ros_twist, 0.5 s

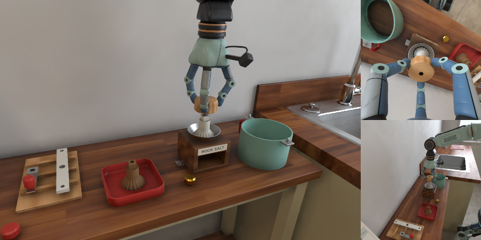R 462 -54 164, 0 0 -100, 20 98 0, 49, tips 0 -32 146, 29 16 146, -28 16 146. Base. Camera -8 287 381, 79 -45 -42, -49 -87 3

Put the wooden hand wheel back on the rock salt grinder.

twist: {linear: {x: 0.000, y: 0.000, z: -0.023}, angular: {x: 0.00, y: 0.00, z: 0.00}}
gripper: {position: 0.034}
thumb: {thumb_x: 0.000, thumb_y: 0.000, thumb_z: 0.000}
index: {index_x: 0.000, index_y: 0.000, index_z: 0.000}
middle: {middle_x: 0.000, middle_y: 0.000, middle_z: 0.000}
cmd_vel: {linear: {x: 0.000, y: 0.000}, angular: {z: 0.000}}
